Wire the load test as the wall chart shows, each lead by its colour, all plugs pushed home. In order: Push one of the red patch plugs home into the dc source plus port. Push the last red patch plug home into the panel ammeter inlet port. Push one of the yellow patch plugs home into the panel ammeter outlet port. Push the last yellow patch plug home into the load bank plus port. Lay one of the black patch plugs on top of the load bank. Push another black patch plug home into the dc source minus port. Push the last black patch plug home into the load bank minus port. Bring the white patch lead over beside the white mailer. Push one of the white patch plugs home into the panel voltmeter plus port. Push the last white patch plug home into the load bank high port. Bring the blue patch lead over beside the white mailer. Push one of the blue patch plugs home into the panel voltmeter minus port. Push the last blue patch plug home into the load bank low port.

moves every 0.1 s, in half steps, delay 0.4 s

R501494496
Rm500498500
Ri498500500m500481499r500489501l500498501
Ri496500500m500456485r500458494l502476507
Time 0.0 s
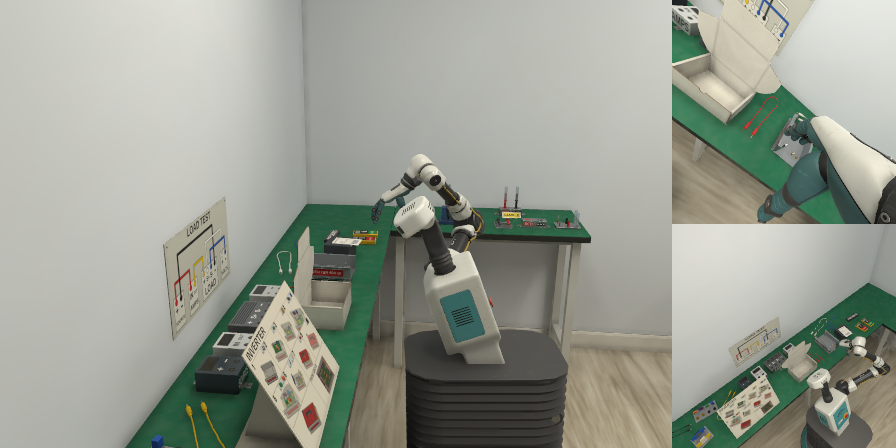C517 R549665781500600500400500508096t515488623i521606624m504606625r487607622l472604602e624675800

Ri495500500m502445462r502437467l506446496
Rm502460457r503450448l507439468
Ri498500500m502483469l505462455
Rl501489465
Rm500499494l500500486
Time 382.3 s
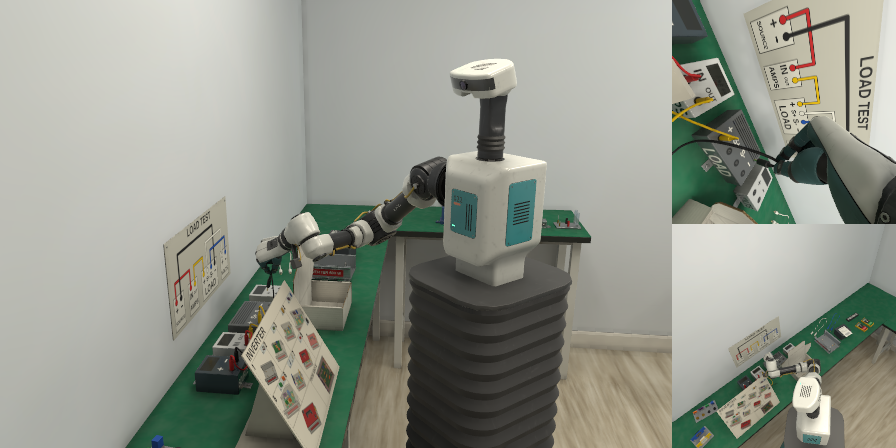C517 R452672682499580560400500499000t514542626i517555627m506545565r490542558l479541553e532647708

R563526480503488500500
R561530484503488500500
R557536486502486501500i502487496
R551542486500486503500
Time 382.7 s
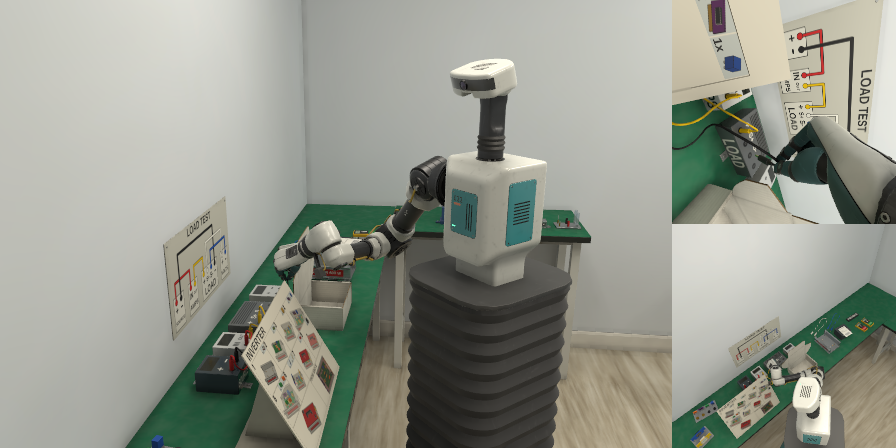C517 R463676677494578562400499491000t514542626i516555627m506545565r490542558l479541553e544656705

R545548487500488503500
R541552489500488503500
R536550490499488504500
R527542491499490504500
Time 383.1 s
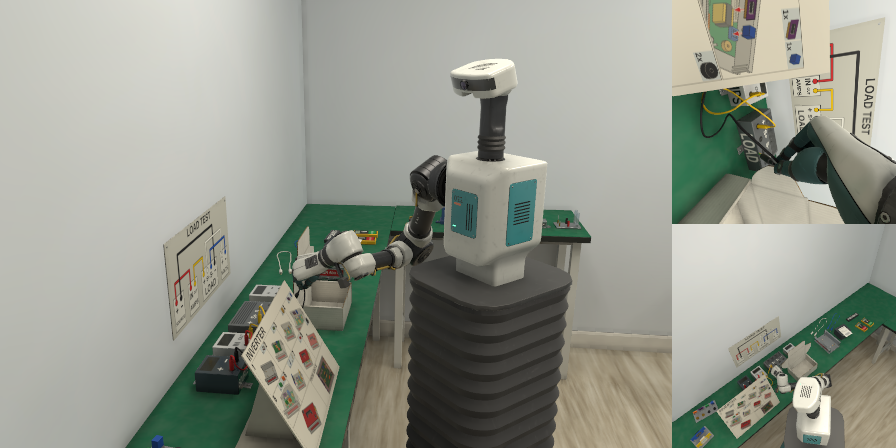C517 R475682674488577563402499482000t514542626i516555626m506545565r490542558l479541553e560662703

R516524492499494502500
hold
hold
hold
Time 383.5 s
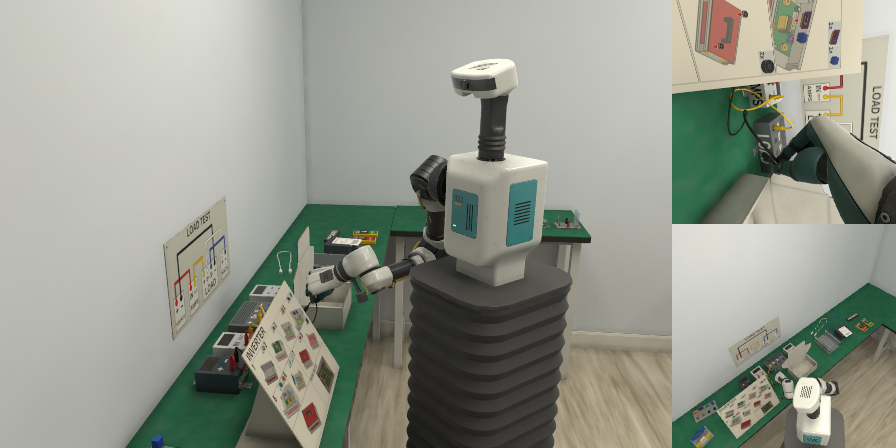C517 R485693672479576561404496472000t514542626i516555626m506545565r490542558l479541553e578663699

hold
hold
R508512503
R514528508
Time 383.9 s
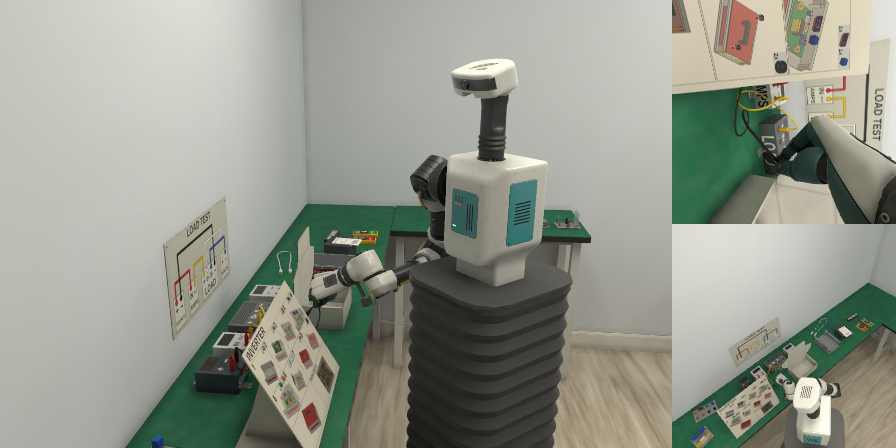C517 R486696672478576561405496471000t514542626i516555626m506545565r490542558l479541553e582663698

R518538509498500499500
R520540507
R518538506497500500500
R519540505
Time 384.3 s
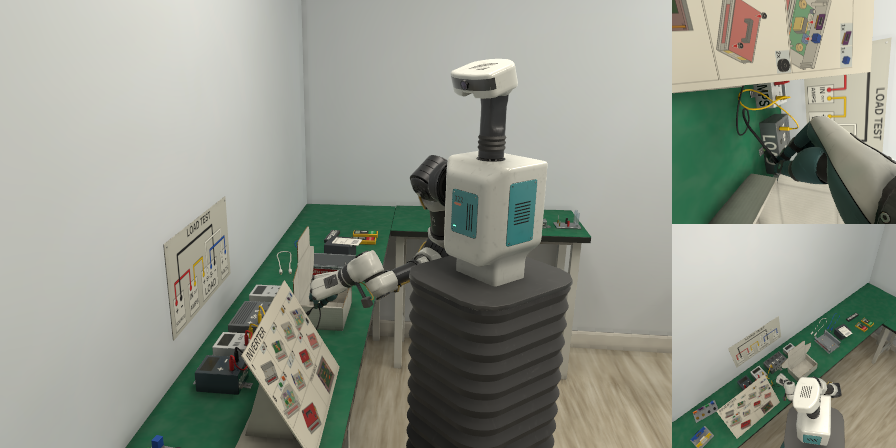C517 R487697673478576561405496471000t514542626i516555626m506545565r490542558l479541553e583663698

R516536502498500499500
R513534500497500498500
R511530499
R510528497
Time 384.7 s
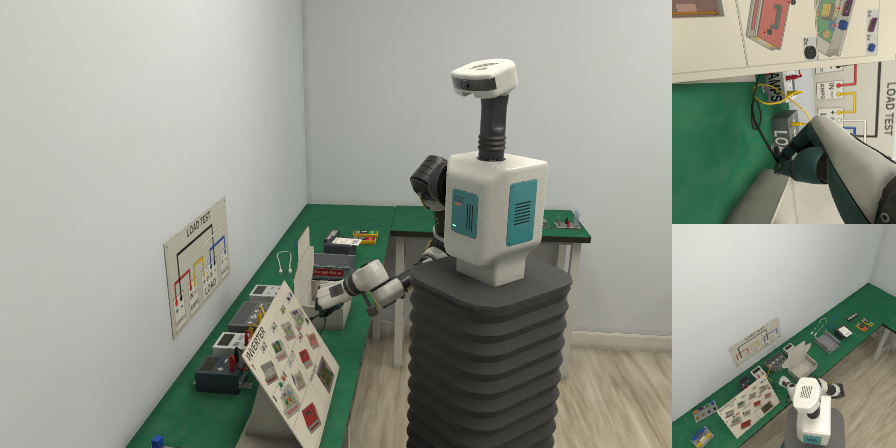C517 R491706675478577559404495471000t514542626i516555626m506545565r490542558l479541553e588660699

R508526496498500499500
R505524494
R505524494497500500500
R503524492
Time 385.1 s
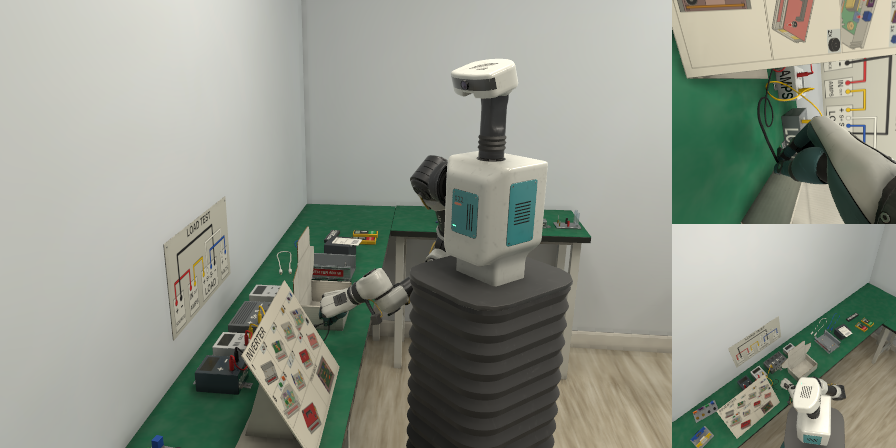C517 R493712675479578558404496471000t514542626i516555626m506545565r490542558l479541553e591660698

R503524492
R502522491498500499500
R502522491
R499520492498498499500
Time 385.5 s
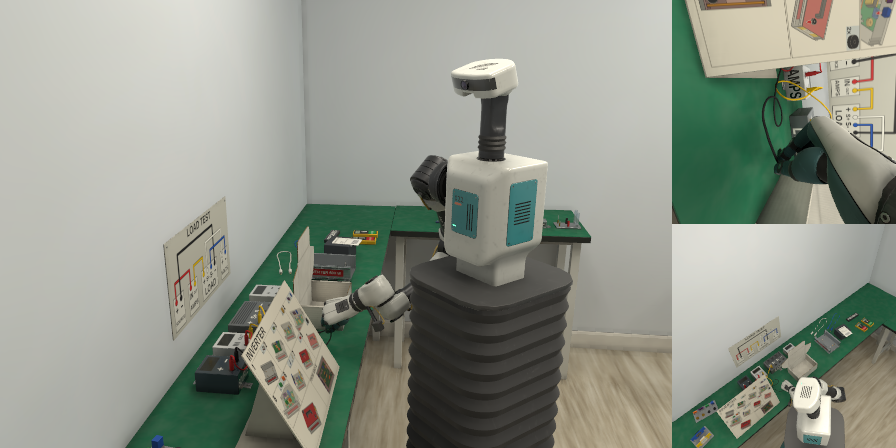C517 R495719675479579557404495471000t514542626i516555626m506545565r490542558l479541553e593661695

R500520493498500499500
R500518493497500500500
R499510494
hold
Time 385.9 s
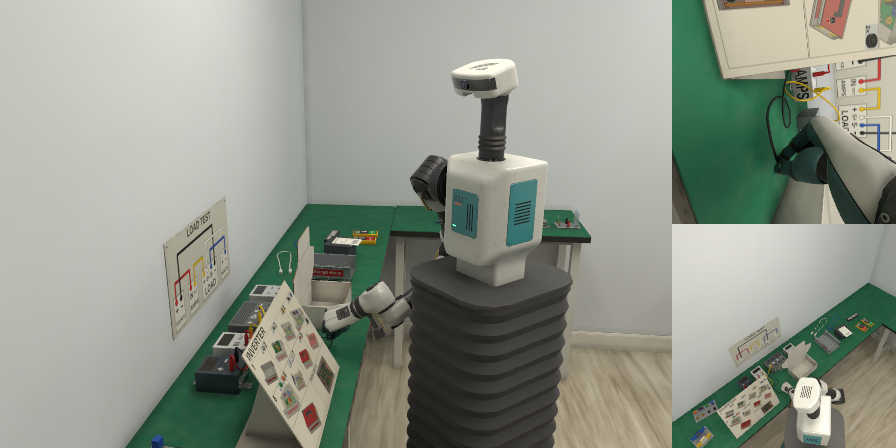C517 R495724673479580556404496471000t514542626i516555626m506545565r490542558l479541553e594663693

R500498497
hold
hold
hold
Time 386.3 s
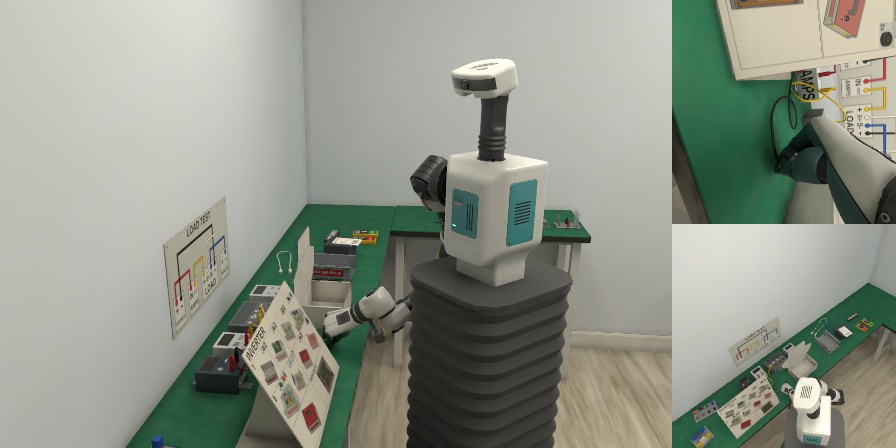C517 R495727673479581555404495471000t514542626i516555626m506545565r490542558l479541553e593664691

hold
hold
hold
hold
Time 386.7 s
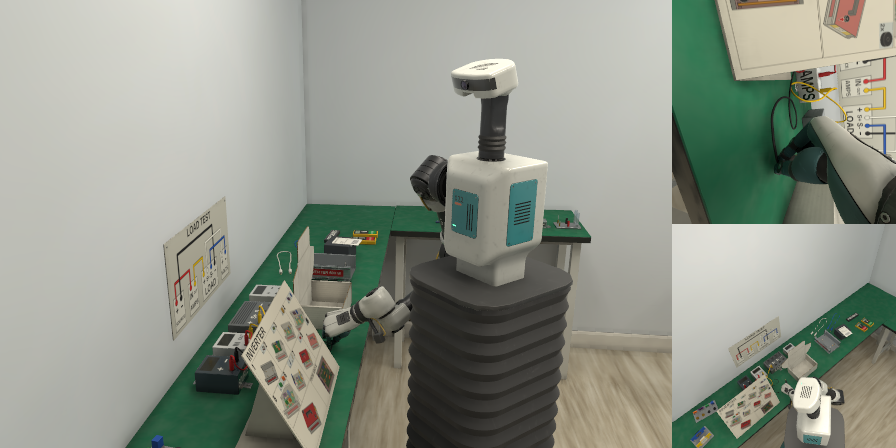C517 R495727673479581555404495471000t514542626i516555626m506545565r490542558l479541553e593664691

Rt502507498i502490497m500499502r500500501l501500501
Rt501498499i500499499m500499505r500500503l501498503
Rt501490499i499507499m500500506r500500504l500499503
Rt501489498i499510499m500500506r500500504l500497504
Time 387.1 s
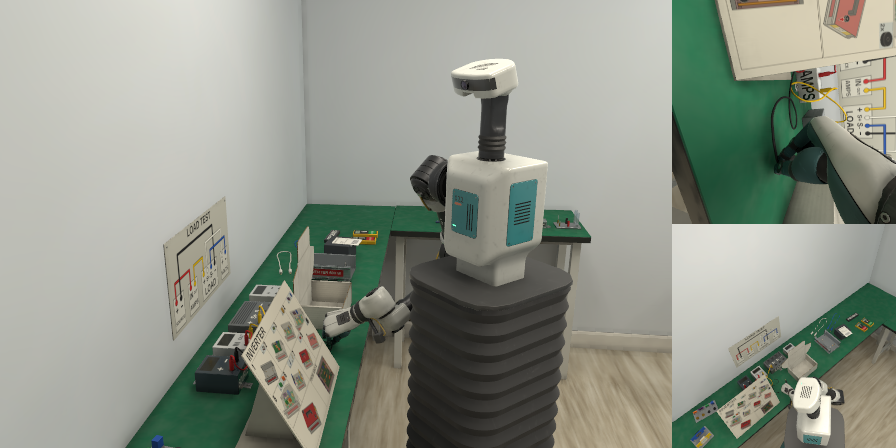C517 R495727673479581555404495471000t514542626i516555626m506545565r490542558l479541553e593664691

Rt502490498i499511498m500500505
Rt500495499i499506499r500500502l501499502
Rt500499500i500502500r500500502
Ri500500501l500501501
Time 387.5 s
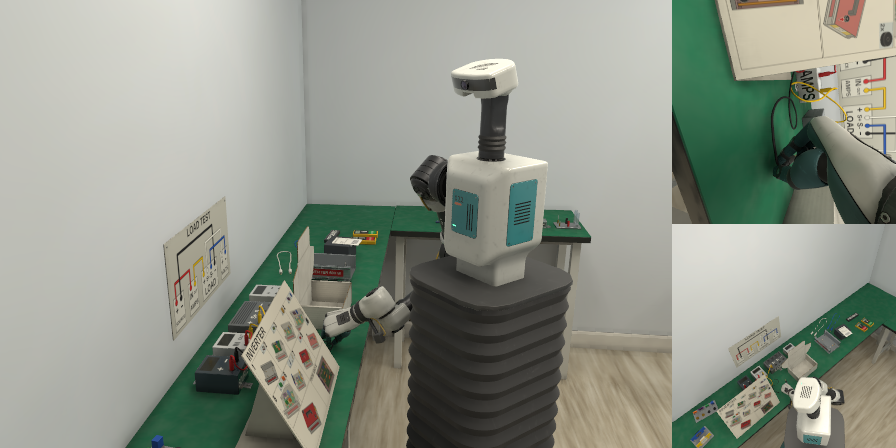C517 R495727673479581555404495471000t514538626i516554626m506544569r490542561l479540555e593664691

Rr500499501
Rr500499501l500501501
hold
Rr500499501
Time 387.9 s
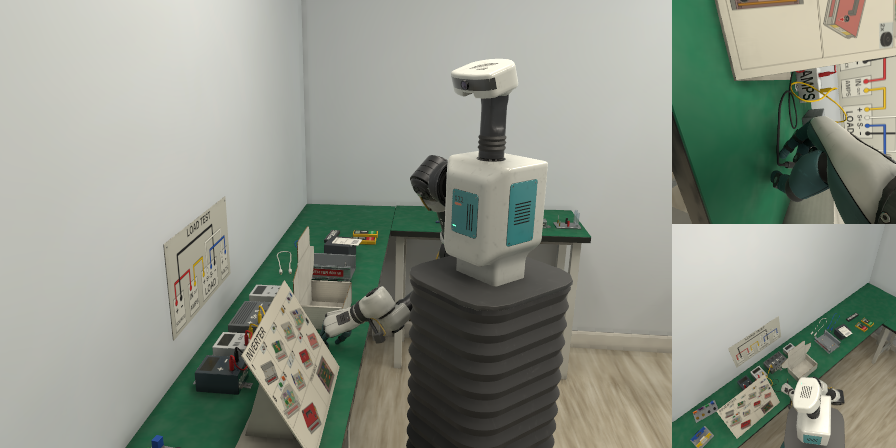C517 R495727673479581555404495471010t515529624i515564625m506544574r490542564l479538558e593664691

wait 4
R498498499
hold
hold
R499464502
R495430506502498501500
R486418515510484510500
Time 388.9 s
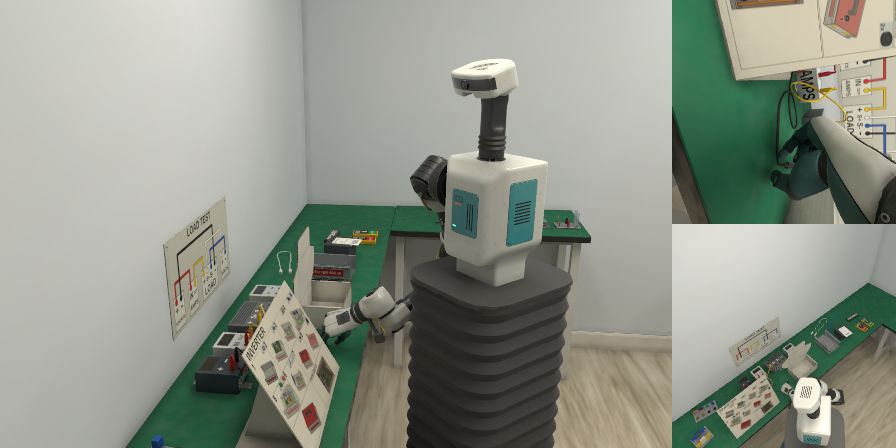C517 R495727673479581555404495471009t515530624i515564626m506544574r490540566l479539559e593664691

R477432520517468521500
R469460517523458525500
R467486510526452525500
R468506508527450521500
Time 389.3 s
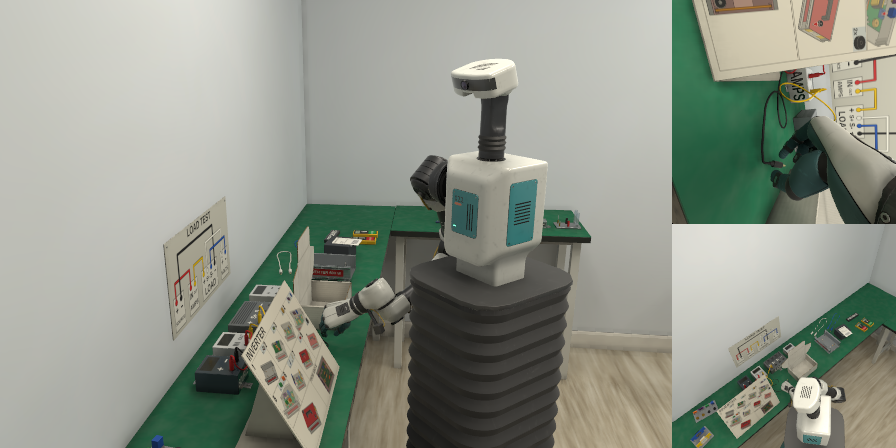C517 R494719674477580555405494469009t515530624i515564626m506544574r490540566l479539559e593661695

R470516510527452514500
R478530516524460505500
R485536519518470499500
R495524514511484496500
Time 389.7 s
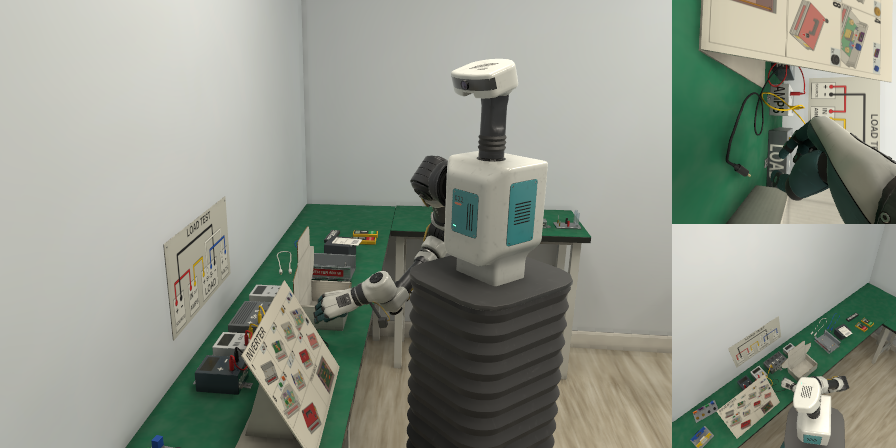C517 R487711678448564556420487441009t515530624i515564626m506544574r490540566l479539559e587651710

R498508503504494498500
hold
R500496497
hold
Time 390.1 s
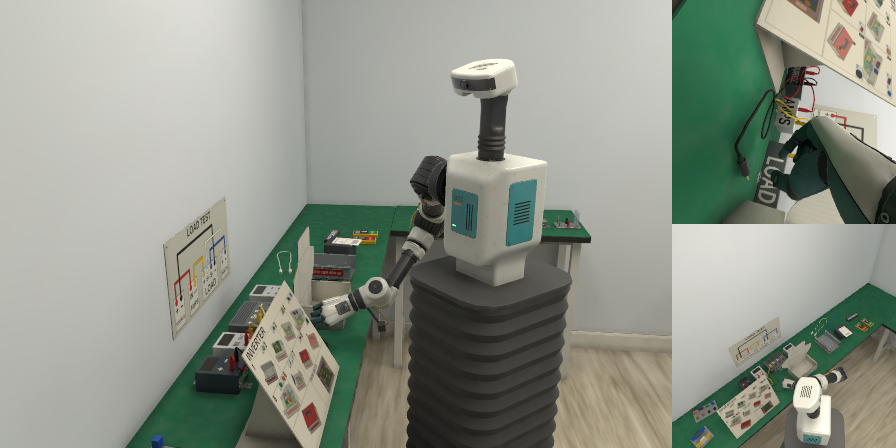C517 R483717681432554549439495421009t515530624i515564626m506544574r490540566l479539559e577644719

R500502500500502500500
R501510498502508501500
R503514500502514501500
R504512498502516501500
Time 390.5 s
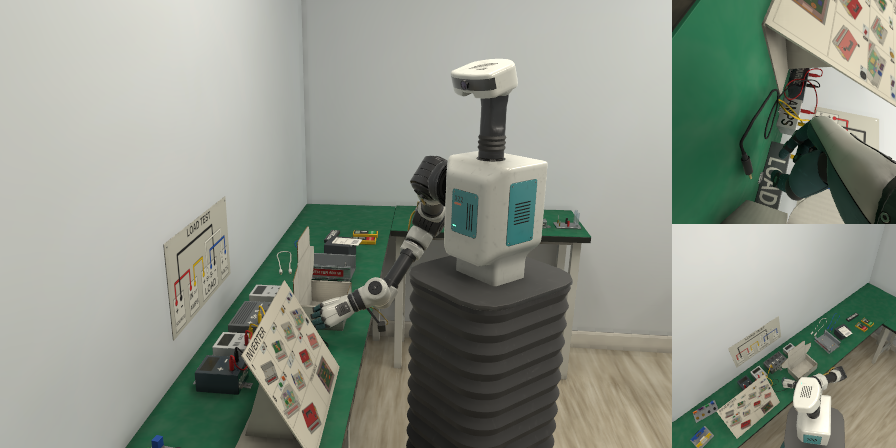C517 R483718681432554549440496420009t515530624i515564626m506544574r490540566l479539559e575643719

R506508499502514501500
R504506501502514501500
R504508501502514501500
R503508500502512501500
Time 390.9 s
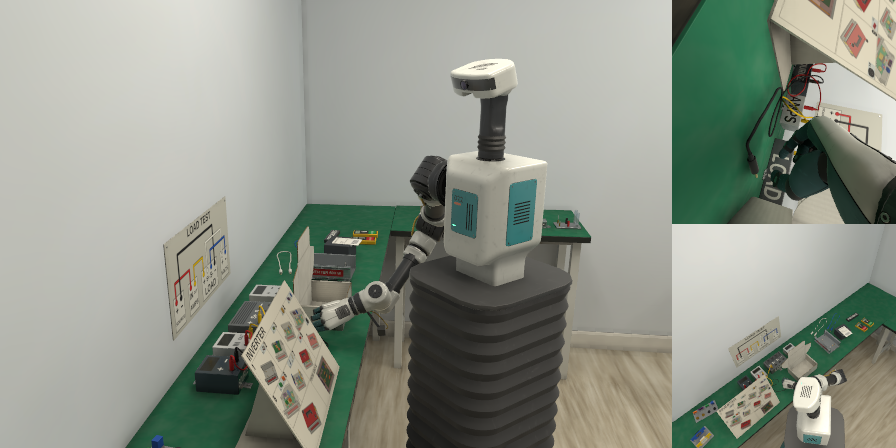C517 R483720682434554552436496423009t515530624i515564626m506544574r490540566l479539559e578647716

R503510500502512501500
R503514500502512501500
R503516500502510501500
R501520498
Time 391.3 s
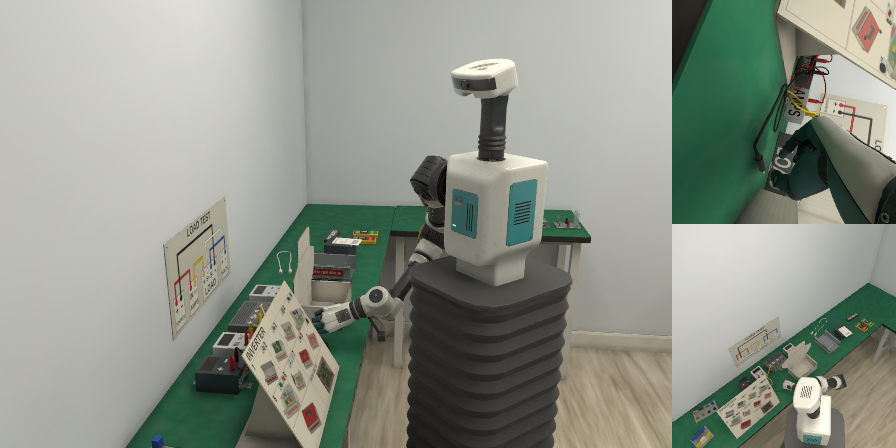C517 R484722683440552560428496431009t515530624i515564626m506544574r490540566l479539559e582652711

R500520497
R500516497
R500510497
hold
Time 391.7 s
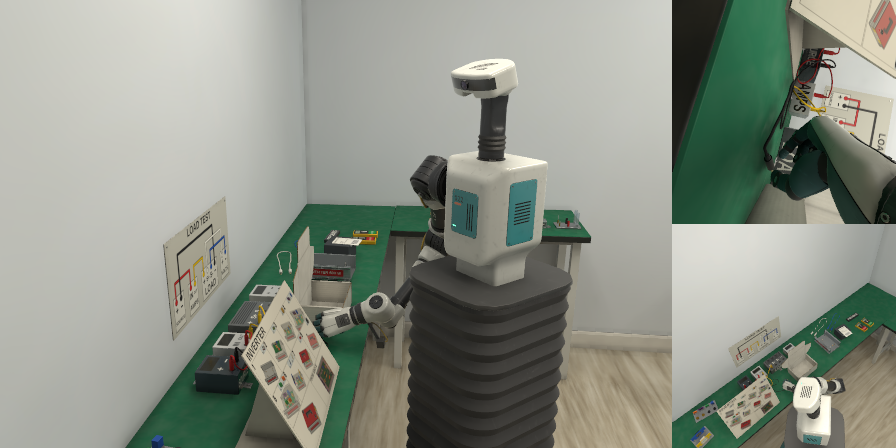C517 R485726683444551565423496437009t515530624i515564626m506544574r490540566l479539559e584656706

hold
hold
R498500499
hold
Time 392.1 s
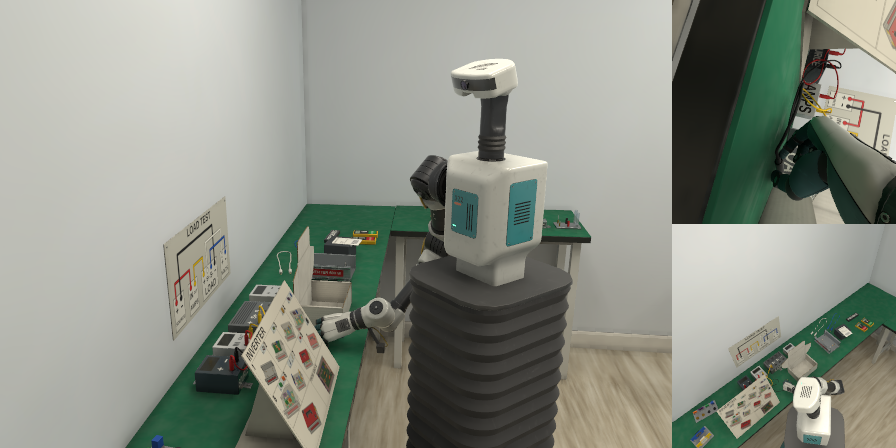C517 R485729683444551565423496437009t515530624i515564626m506544574r490540566l479539559e584658704

R500502497t502500501
hold
Rt502505500i500495500
Rt502506500
R498502499t502507500i501494500
Rt502506500i501492500
Rt502506499i501492499
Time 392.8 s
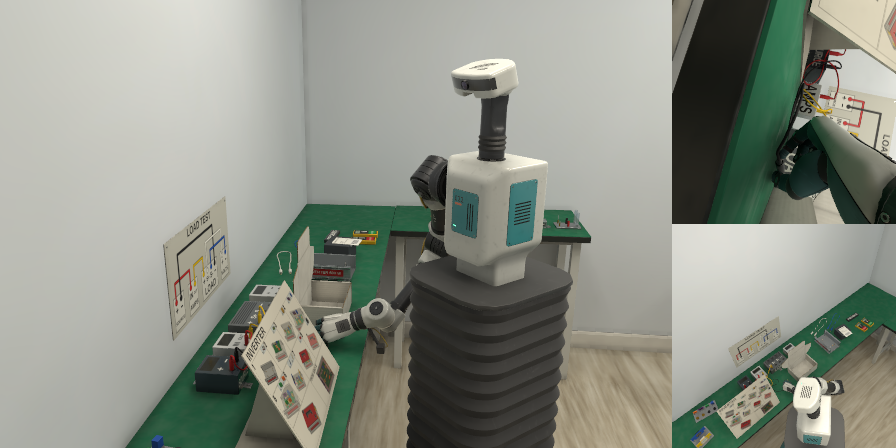C517 R485729683444551565423496437009t513530625i515564626m506544574r490540566l479539559e584659703

Rt502503500i502490499
Rt502505498i502491497m500500499
R502504501t502509497i502488496m500500497r500500497l500500498
hold
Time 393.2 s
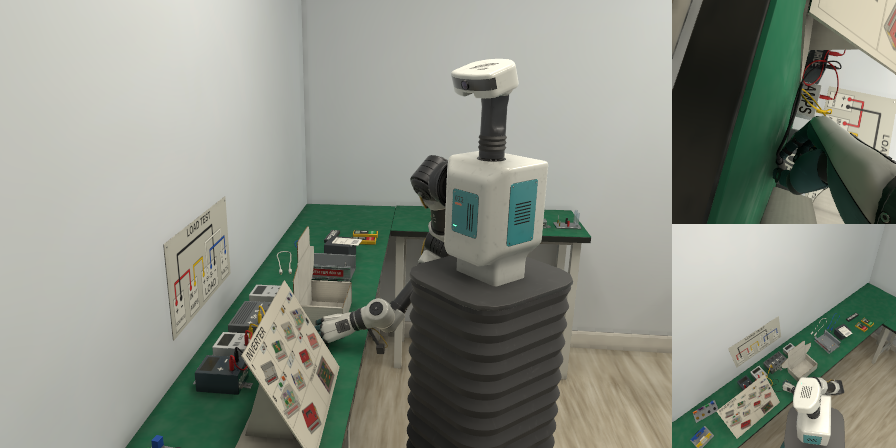C517 R485729683443551565423495436002t513535625i515560627m506544574r490540566l479539559e584659703

Rt502509498i502487496m500500497r500500497l501500497
Rm500500497r500500497
R502502501m500500497r500500497l501501498
Rm500500497r500500497l500500498
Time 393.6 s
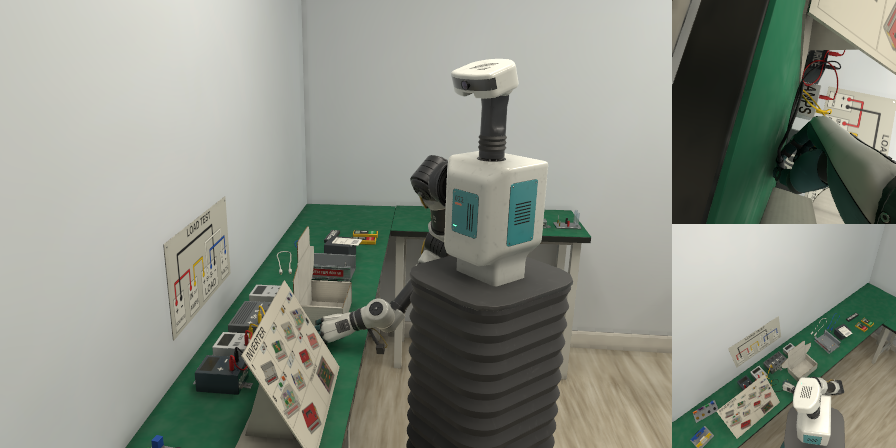C517 R485729683443551565423495436000t514536624i515559627m506544573r490540565l479539559e584659703

hold
Rm500500497r500501498l500500498
R500496497500500500500t502510497i503485495m500500497
R500494500t502515495i503480493r500501498l500501499
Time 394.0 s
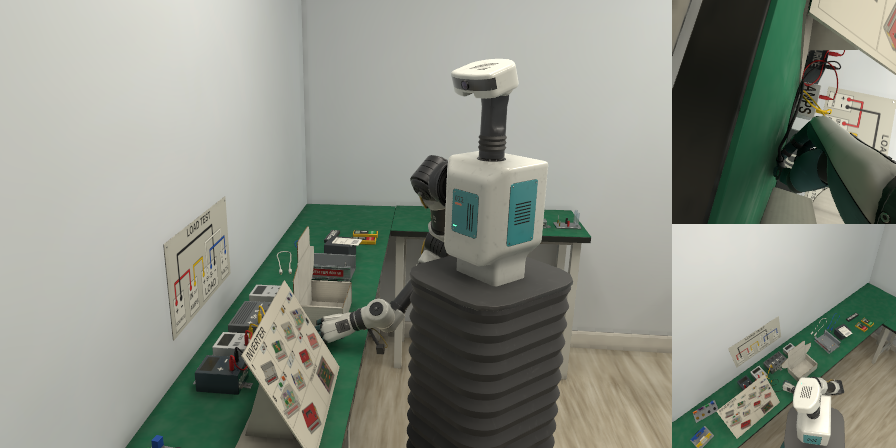C517 R485729683443551565423495436000t514537625i515559627m506544569r490540561l479539556e584659703

R502492501501500498500t502518493i504478491m500500498l500501499
R502486501t502514495i503484494m500501498r499501498l500501499
R500480497t501509497i502488496l500501499
R500484497r500501499l500501499
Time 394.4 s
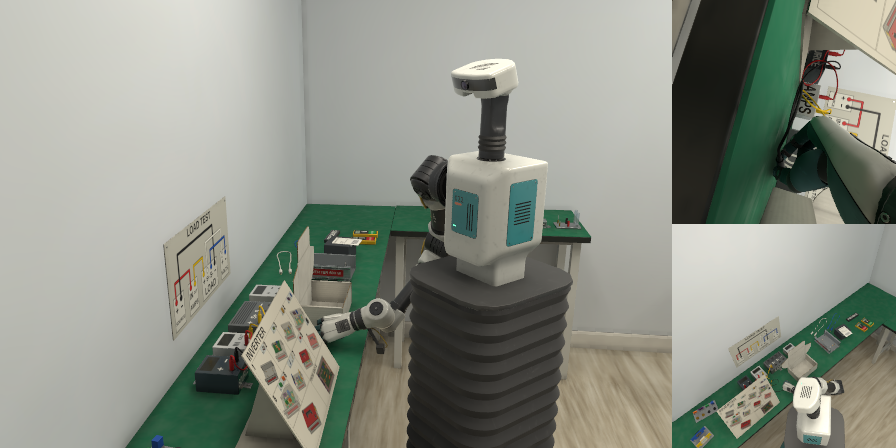C517 R485729683443551565423495436000t514537625i516559627m506544566r490541559l479540553e584659703

Rt502510497i501489497
Rt502511497
hold
hold
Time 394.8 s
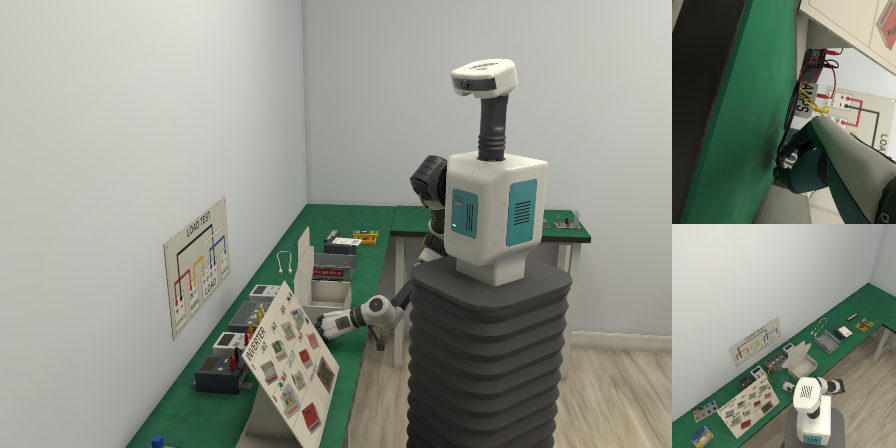C517 R485727683444551565423496436000t514536625i516557626m506545564r490542557l478541552e584657705

R500472497
R500446497
R490420493496504499500
R477408487490512500500t502511497i502488496
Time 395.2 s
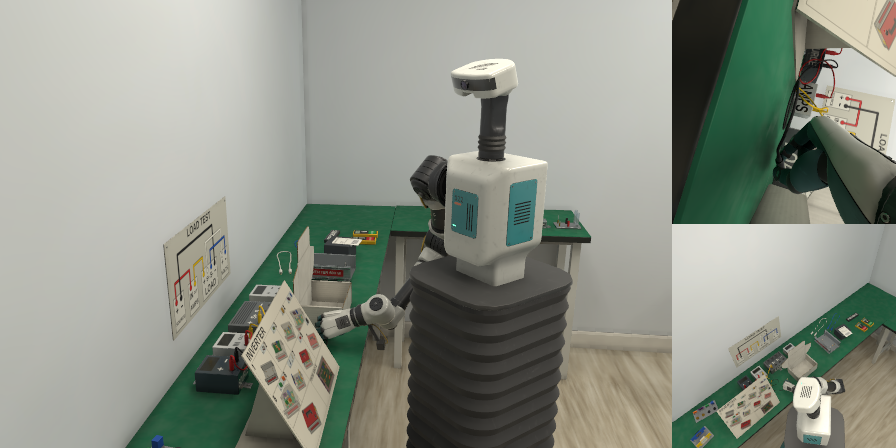C517 R485727683444551565423496436000t514536625i516558627m506545563r490542557l478542551e584657705

R463402482484518501500t502513496i503486495
R453404479481522498500t502515495i503484494r499501499
R441406478478526496500t502517494i502483493
R437410480478528493500t502519494i502482493
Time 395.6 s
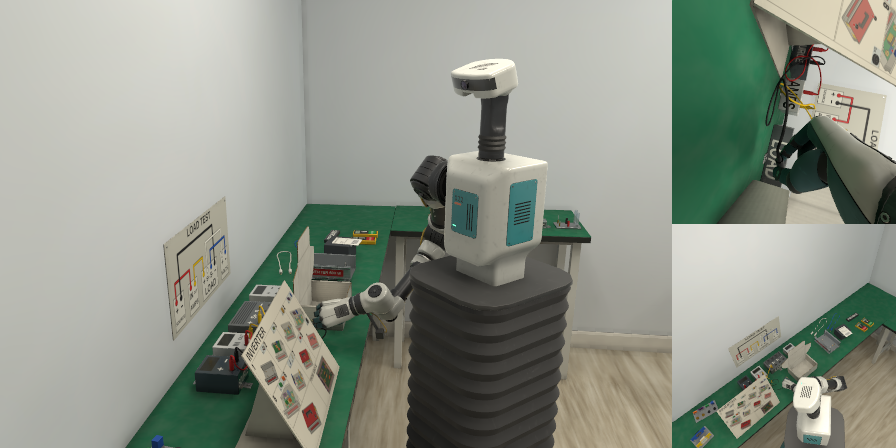C517 R484715683445553564422494438000t514536625i516558627m506545563r490542557l478542551e584653709

R429416484480530490500t503520493i503480492
R423424489484528488500m500500499
R413428491484528485500
R410432496485526483500
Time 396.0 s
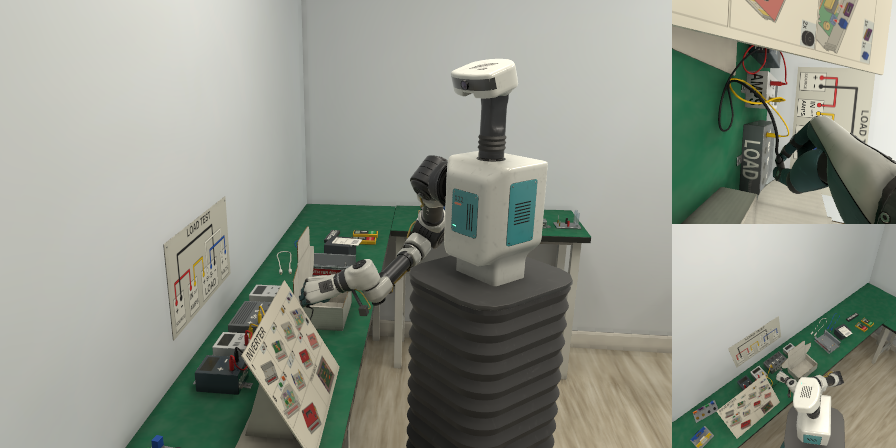C517 R474697679457564564413488453000t514536625i516557626m506545563r490543556l478542551e575651713

R408434495483520479500
R411436494481516478500
R412432500479512479500
R418436505476508479500
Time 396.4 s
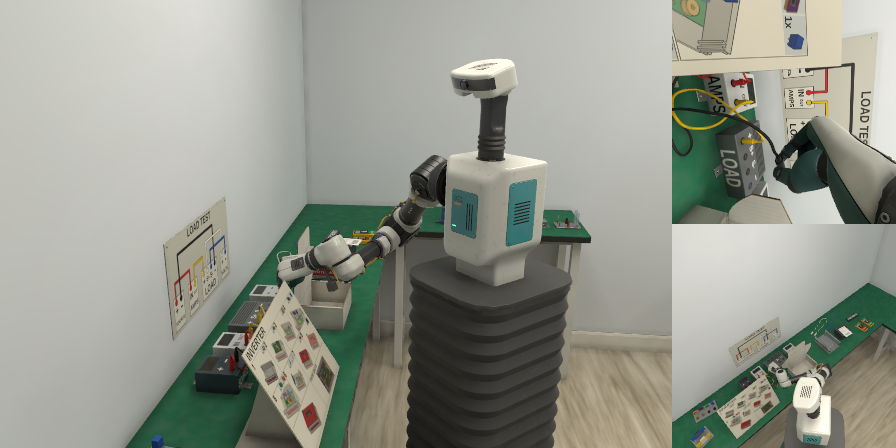C517 R459682678476575562404492472000t513536625i516557626m506545563r490543556l478542551e551650714

R433440509476504482500
R448454508478502486500
R472472504
R490488500t504518494i503482493l500500499
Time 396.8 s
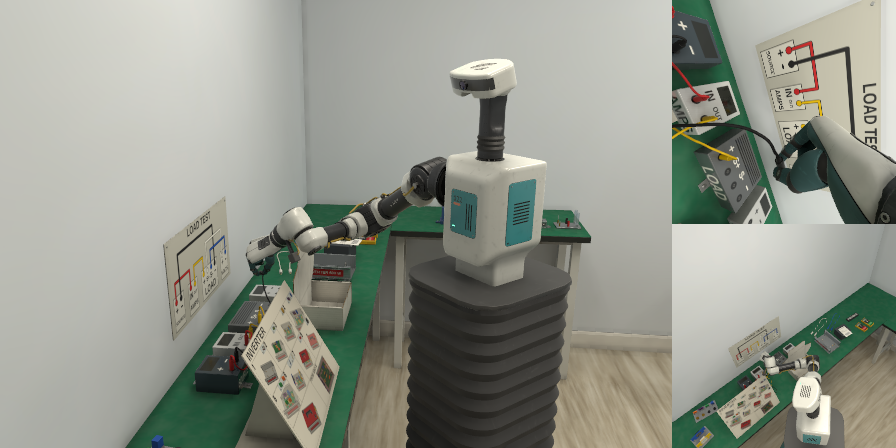C517 R441670678495585552402505483000t513536625i516557626m506545563r490543556l478542551e528641711

R502496497500500500500t504519493i504480492
R502496497t503514495i502485495
Rt502510497i498489496
R500498497499500502500t506507498i494489496m500500501l501500501
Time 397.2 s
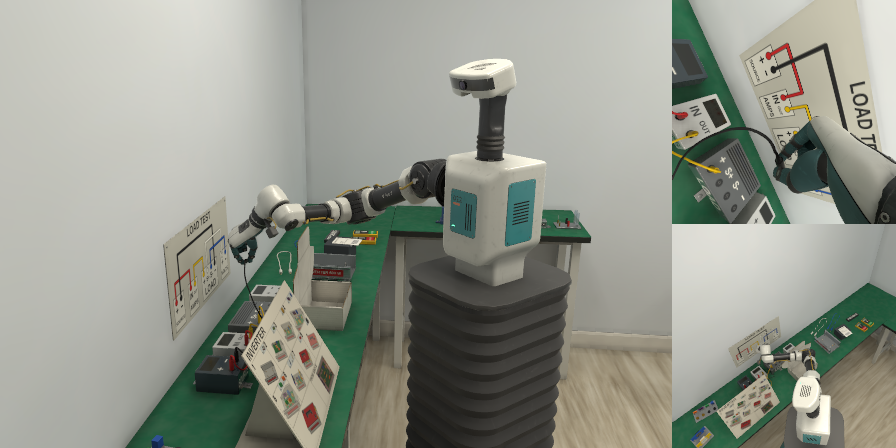C517 R432662679503591542402511483000t513536625i516557626m506545563r490543556l478542551e518631710

Ri500488496
Rt506510497i501489496
hold
Rt501511497
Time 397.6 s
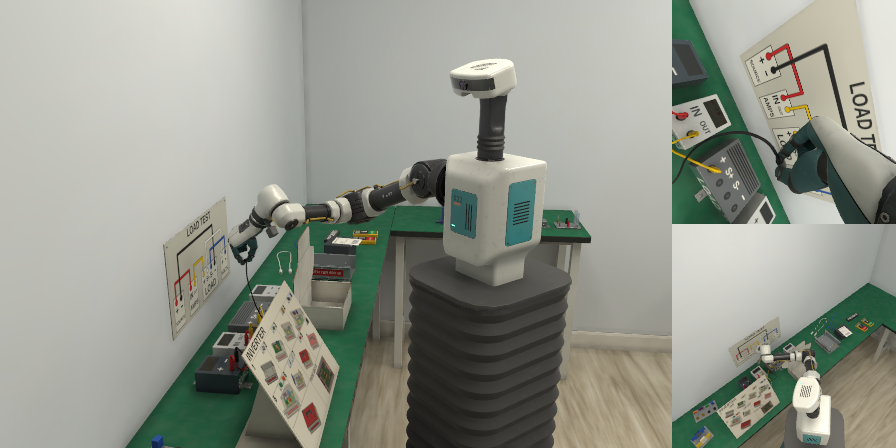C517 R433662679503591542402511483000t511537624i517558627m506545562r489543556l478542551e518632710

hold
B499499501
B496498503
B493496505
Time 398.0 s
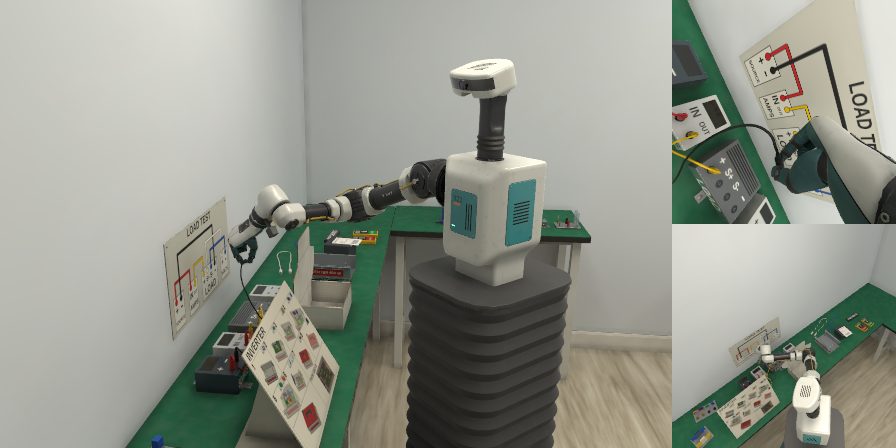C517 R432662679503591541402510483001t516536625i516557626m506545563r489543556l478542551e518631711

B490494507
R504496501 B487492509
B484490511
Rt500511497 B482488514
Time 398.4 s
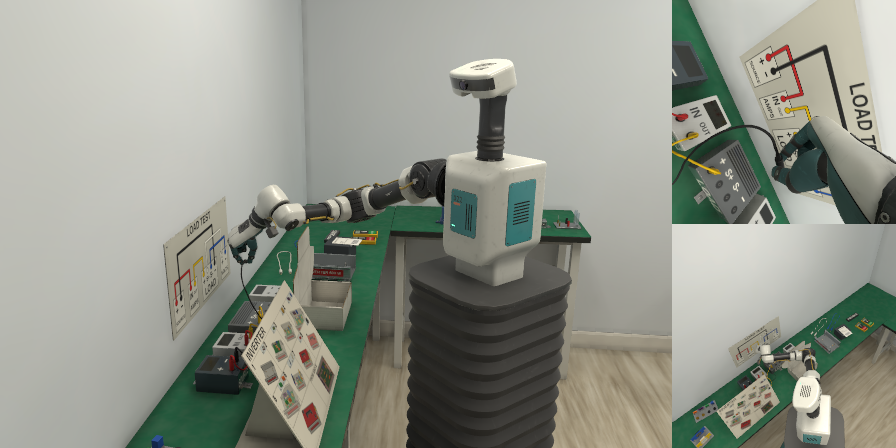C517 R432662679503591541402511483001t516536625i516558626m506545563r489543556l478542551e518631711

B479487516
B477486517
B475484518
B472482520
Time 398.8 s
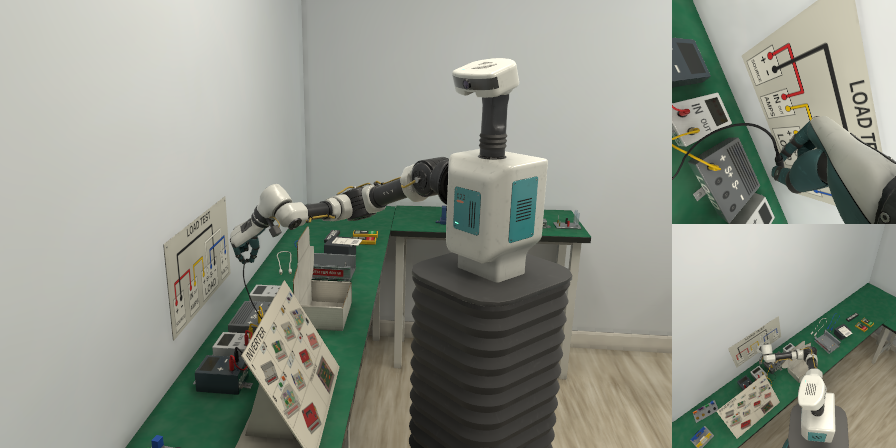C517 R434662681501591541403511480001t516536625i516558626m506545563r489543556l478542551e519630715

B470481522
B468480524
B467479525
B464477526
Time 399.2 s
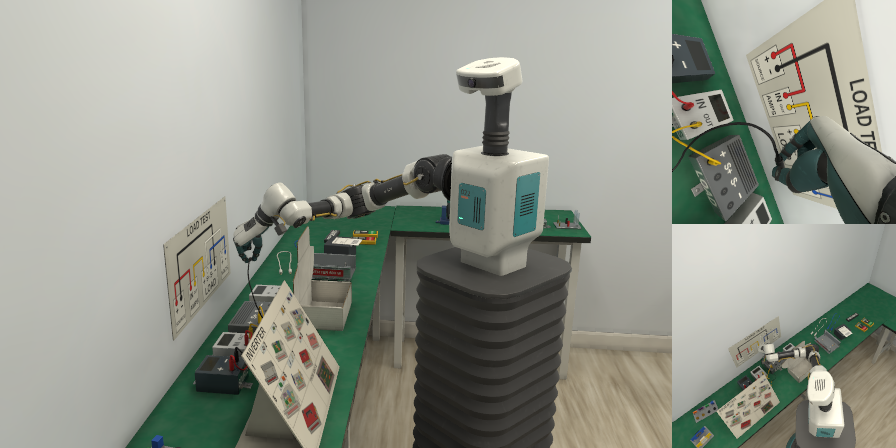C517 R435662683499591542404511475001t515536625i516558626m506545563r489543556l478542551e518630722

B462476528
B462476528
Rt500511497i502489497 B462475528
B460474530
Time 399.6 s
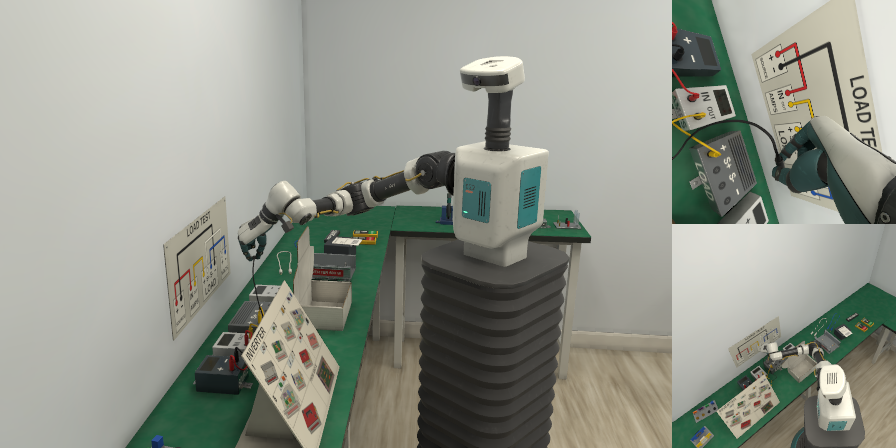C517 R438662687496591541406511468001t515536625i516558626m506545563r489543556l478542551e518630731

B459473531
B458473531
B458473531
B458473531
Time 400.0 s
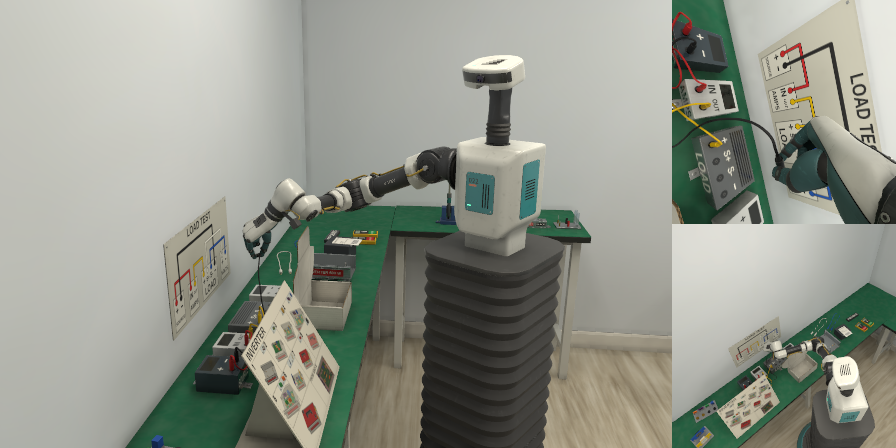C517 R440662692492591541409510460000t514536625i516558627m506545563r489543556l478542551e516630742

B459473531
B458473531
B458473531
B459474530
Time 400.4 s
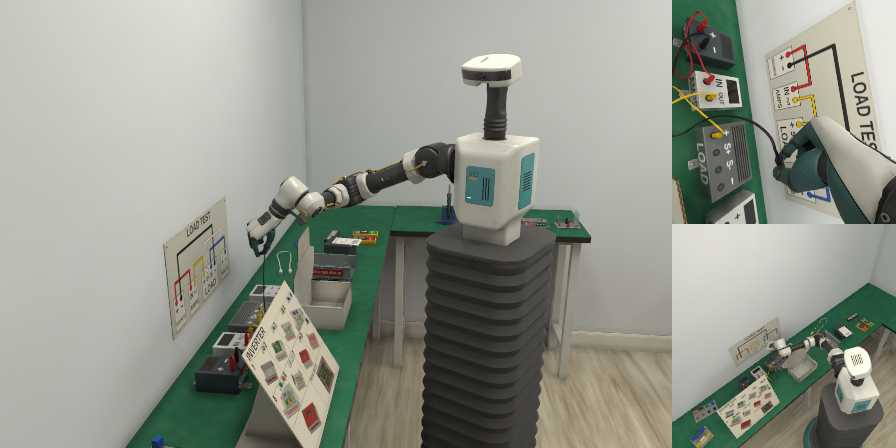C517 R442662697489591540413511451000t514536625i516558627m506545563r489543556l478542551e513630754

B460474530
B462475528
B462476528
B463476528
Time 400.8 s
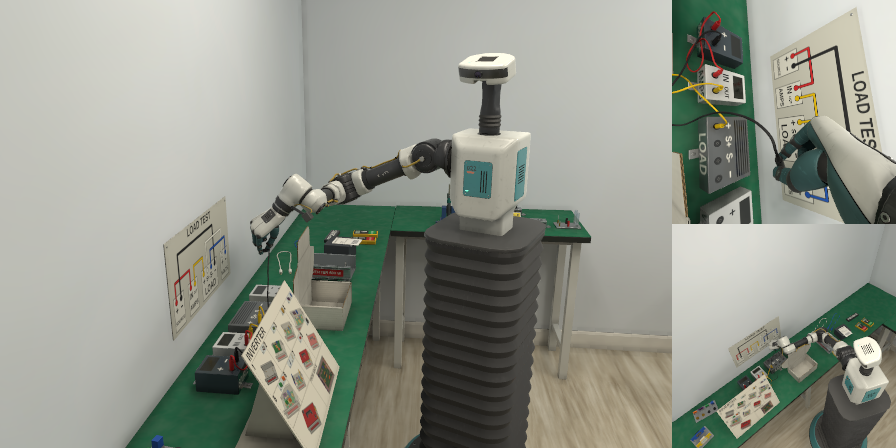C517 R444662702485591539418511444000t514536625i516558627m506545563r489543556l478542551e509630766

B465477526
B466479524
B468480523
B471481522
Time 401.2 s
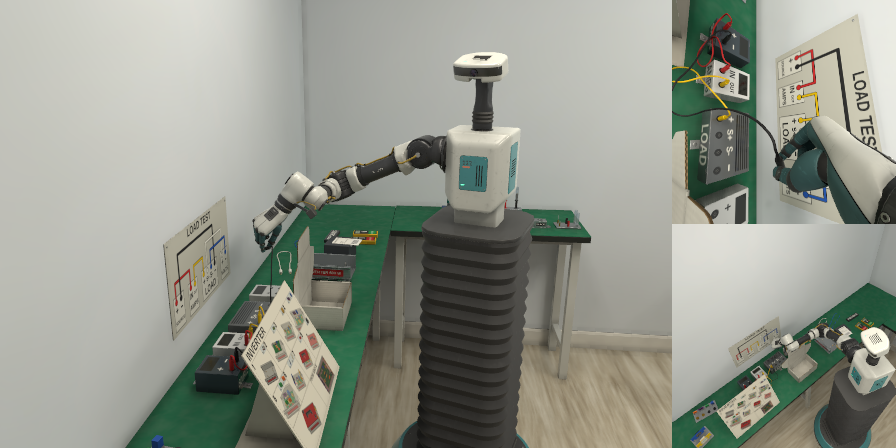C517 R445662708482591537424510436000t514536625i516558627m506545563r489543556l478542551e504630777

B473482521
B474484519
B476486517
B480488515
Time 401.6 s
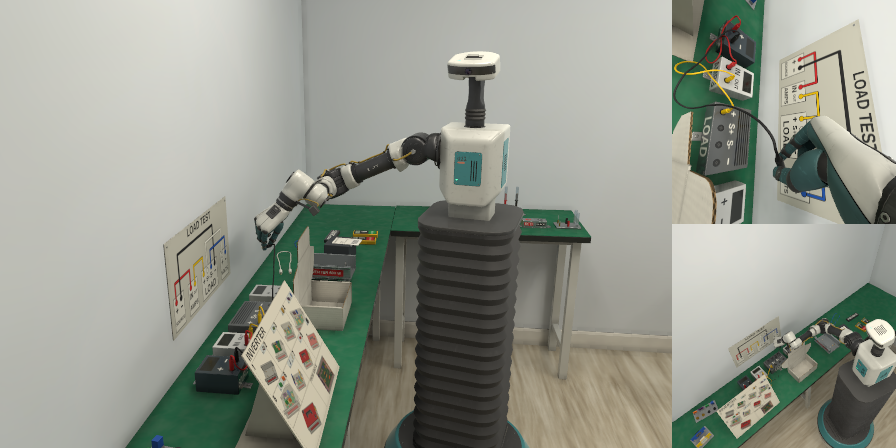C517 R445662712479591536428510431000t514536625i516558627m506545563r489543556l478542551e499630786

B482489514
B485490511
B487492509
B490494507
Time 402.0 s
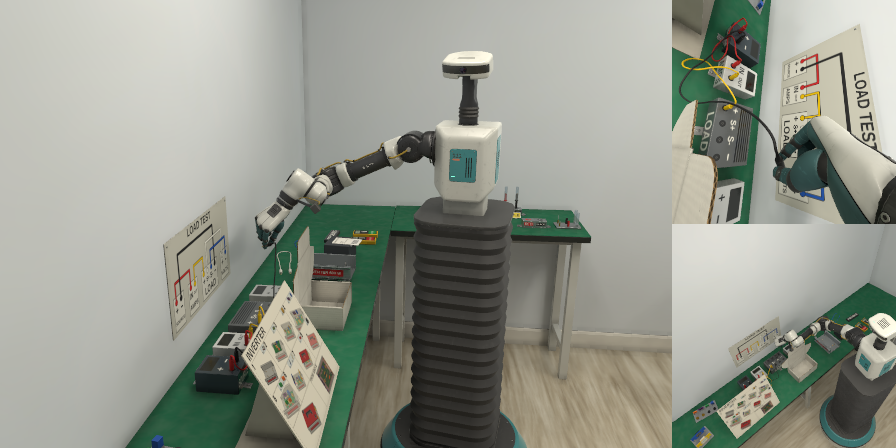C517 R445662716477591534432510427000t514536625i516558627m506545563r489543556l478542551e495630792

B493496505
B496497503
hold
hold
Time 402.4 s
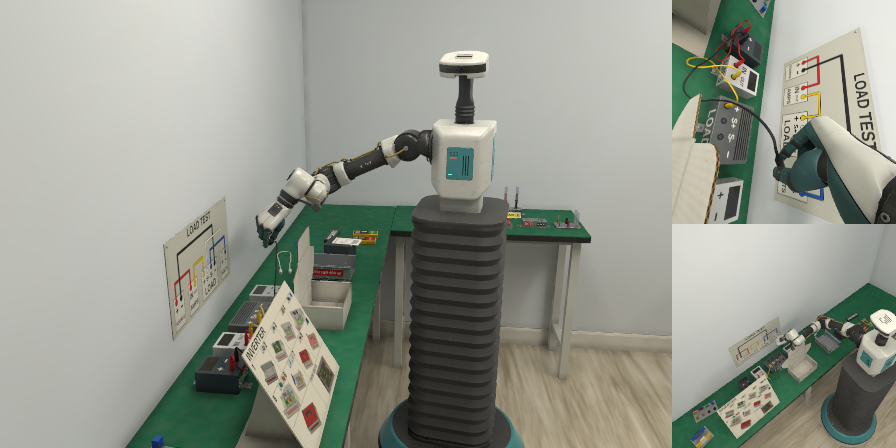C517 R445662717476591534435510425000t514536625i516558627m506545563r489543556l478542551e492630796

R493516490496500489500
R483536487487498477500
R475556486480498467500
R473564486475498460500t502511496i502487496
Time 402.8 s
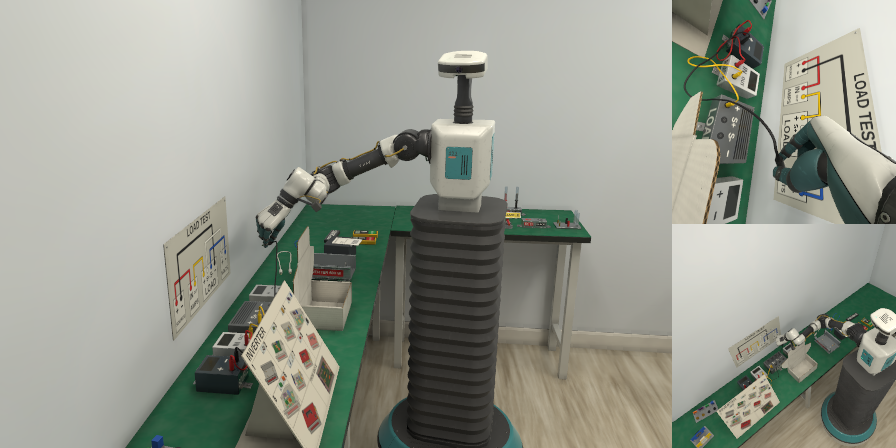C517 R445662718476591533435510424000t514536625i516558627m506545563r489543556l478542551e491630797

R477568490470498457500t502513496i502486495
R481564495468500460500t502515495i502484494
R486562505465502463500t502516494i502483493
R491560508464502465500t503518493i503481493m500500499
